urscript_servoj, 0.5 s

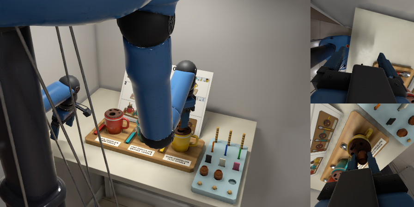R joints -15 11 97 0 -107 48, 483 -106 156, 0 0 -100, -54 -84 0, 31. L joints 6 -33 124 -16 -94 97, 216 294 102, -7 27 -96, 97 24 0, 94. Torso joints 845. Base. Camera -432 -582 843, 72 47 -51, 56 -83 3
servoj([-0.2654, 0.1841, 1.6911, -0.0005, -1.8725, 0.8312]) # right
rq_move(172) # right
servoj([0.1117, -0.5738, 2.1727, -0.2833, -1.6365, 1.6924]) # left
rq_move(1) # left
set_torso([0.845])
set_base([0.000, 0.000, 0.0000])

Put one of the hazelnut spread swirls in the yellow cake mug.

servoj([-0.2658, 0.1738, 1.6487, -0.0009, -1.8206, 0.8316]) # right
rq_move(184) # right
servoj([0.1125, -0.5736, 2.1725, -0.2832, -1.6362, 1.6916]) # left
set_base([0.000, 0.000, 0.0001])
